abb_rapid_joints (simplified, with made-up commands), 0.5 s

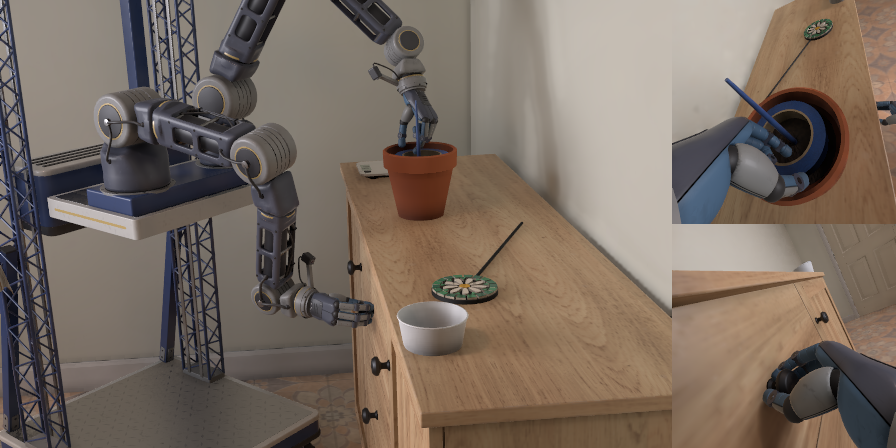R joints -5 92 10 103 -2 -101 71, 715 12 661, 71 69 -14, 70 -70 8, 9, tips 14 28 103, 18 51 103, 3 49 104, -10 48 102. L joints 13 24 -12 111 46 37 -56, 657 240 943, -24 -24 -94, -97 6 23, 15, tips 12 -20 104, 13 -58 105, 5 -37 62, -8 -34 56. Torso joints 488. Camera 1846 -1335 1369, -64 71 -29, 75 66 -4
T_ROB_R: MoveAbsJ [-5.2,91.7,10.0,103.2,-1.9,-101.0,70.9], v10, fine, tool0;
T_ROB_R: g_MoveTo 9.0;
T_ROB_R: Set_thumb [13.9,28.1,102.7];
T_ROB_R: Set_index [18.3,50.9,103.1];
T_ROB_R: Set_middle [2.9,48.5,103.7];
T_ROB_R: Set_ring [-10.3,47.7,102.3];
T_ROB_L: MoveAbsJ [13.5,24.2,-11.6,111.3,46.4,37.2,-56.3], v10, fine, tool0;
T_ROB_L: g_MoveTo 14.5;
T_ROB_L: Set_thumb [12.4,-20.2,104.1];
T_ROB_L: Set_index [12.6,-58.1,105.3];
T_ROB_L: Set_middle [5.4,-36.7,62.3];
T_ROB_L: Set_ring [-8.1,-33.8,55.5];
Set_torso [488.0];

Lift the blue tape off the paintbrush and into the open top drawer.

T_ROB_R: MoveAbsJ [-4.9,91.7,9.6,103.4,-2.2,-101.1,71.2], v10, fine, tool0;
T_ROB_R: g_MoveTo 0.0;
T_ROB_R: Set_thumb [17.9,62.5,83.2];
T_ROB_R: Set_index [17.0,31.8,95.8];
T_ROB_R: Set_middle [3.8,37.5,98.7];
T_ROB_R: Set_ring [-10.3,47.3,102.3];
T_ROB_L: MoveAbsJ [14.5,25.6,-10.4,112.1,48.4,35.3,-58.7], v40, fine, tool0;
T_ROB_L: g_MoveTo 15.1;
T_ROB_L: Set_thumb [12.2,-20.1,104.1];
T_ROB_L: Set_index [12.5,-57.8,105.1];
T_ROB_L: Set_middle [5.3,-36.7,61.6];
T_ROB_L: Set_ring [-8.1,-33.8,54.7];
